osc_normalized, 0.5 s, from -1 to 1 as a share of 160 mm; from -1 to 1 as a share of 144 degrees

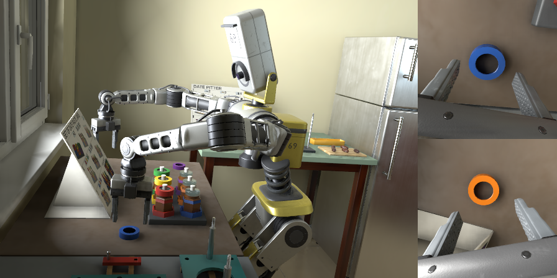R 576 -345 92, -1 0 -100, -82 -58 1, 74. L 448 262 54, 0 0 -100, -99 11 0, 74. Base. Camera 438 1290 544, -18 -96 -23, -98 16 10

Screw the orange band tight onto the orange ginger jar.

[0.023, -0.024, -0.184, 0.000, -0.002, -0.009, -0.34, 0.000, 0.000, 0.000, 0.000, 0.000, 0.000, -0.34, 0.000, 0.000, 0.000]
